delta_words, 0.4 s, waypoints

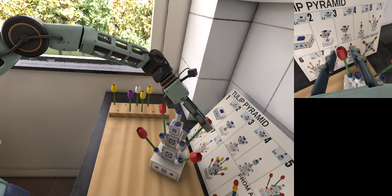R 232 353 454, 71 61 -35, -21 -30 -93, 44. Base. Camera 1468, 4 51 86, 100 -8 0

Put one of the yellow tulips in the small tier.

R left 9 up 13 away 7 tipaway 0
